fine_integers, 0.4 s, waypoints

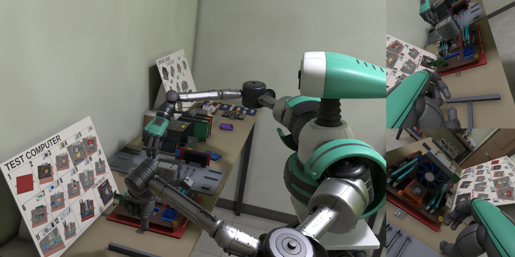R 557 -311 936, 12 6 -99, 29 95 9, 27, tips 15 26 125, 24 68 125, 6 68 126, -10 40 66, -22 39 59. L 526 195 966, -1 0 -100, -18 98 0, 8, tips 17 -31 106, 18 -64 108, 6 -44 74, -10 -40 66, -22 -39 60. Base. Camera 434 1057 1565, -1 -94 -35, -99 -3 10
55737,-31056,93647,4608,29969,1197,2747,1500,2566,12450,2352,6794,12514,591,6831,12562,-978,4011,6578,-2165,3938,5936,52638,19471,96553,2787,-31233,32,831,1744,-3051,10645,1782,-6404,10765,629,-4359,7406,-979,-4033,6605,-2168,-3892,5990,0,0,0

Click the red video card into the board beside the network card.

44422,-42700,93012,4691,30741,1005,2737,1511,2543,12453,2351,6799,12512,590,6838,12559,-978,4015,6580,-2148,3947,5937,52613,19498,96573,2787,-31240,24,830,1687,-3013,10649,1775,-6414,10797,625,-4390,7366,-984,-4046,6560,-2145,-3936,5952,9,8,-1
